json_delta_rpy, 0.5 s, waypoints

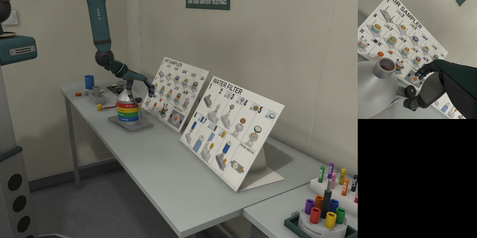R 405 -382 1003, 11 -13 -99, 64 -75 17, 67, tips 15 6 124, 24 88 125, 6 88 125. Base. Camera -800 -1024 1412, 87 33 -36, 36 -93 0

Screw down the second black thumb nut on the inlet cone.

{"arm": {"position": {"x": -3.3, "y": 5.3, "z": -4.0}, "rotation": {"roll": -1.7, "pitch": 7.3, "yaw": 7.4}, "grip": 0.62, "thumb": {"thumb_x": 1.0, "thumb_y": 7.1, "thumb_z": 0.0}, "index": {"index_x": 0.0, "index_y": -3.1, "index_z": 0.0}, "middle": {"middle_x": 0.0, "middle_y": -3.1, "middle_z": 0.0}}}
